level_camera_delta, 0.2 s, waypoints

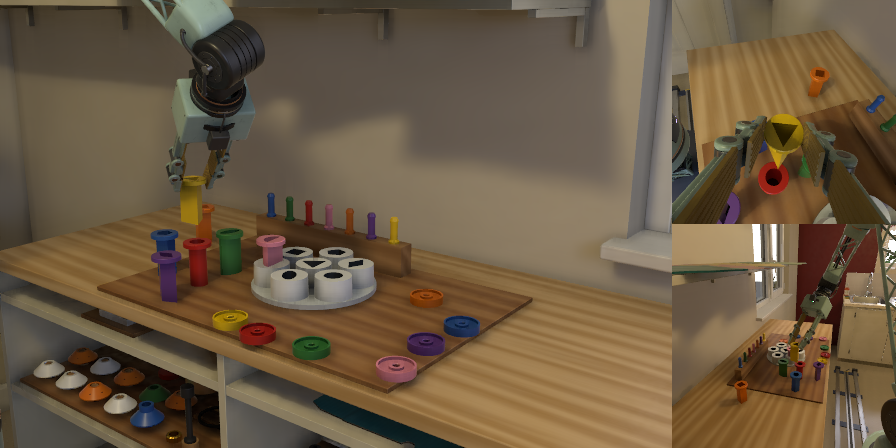R -269 328 1500, -30 71 64, 91 1 42, 48. Base. Camera 1423, 0 27 96, 100 0 0

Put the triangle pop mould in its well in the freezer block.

R553495485501516499490 B500500500
